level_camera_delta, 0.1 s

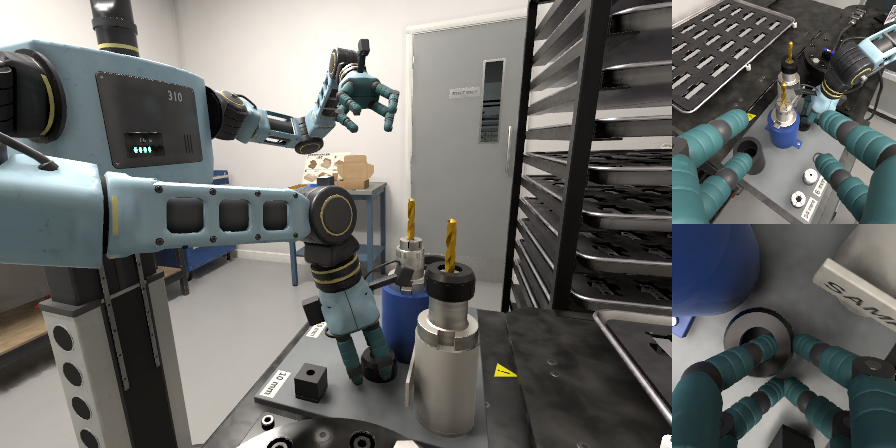R 32 294 385, 25 97 4, 17 0 -98, 7, tips 19 -10 131, 19 13 131, -19 5 130, -19 -5 130. L 67 -42 629, 17 56 -81, -98 0 -20, 49, tips 19 32 131, 19 -33 131, -19 -33 131, -19 32 131. Base. Camera 325, -1 24 97, 100 4 0

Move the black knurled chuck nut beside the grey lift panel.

R497483501500501499493t500507497i500488495m500493496r500507496 L500500500500500500499t500501500m500500500r500500500 B500500500
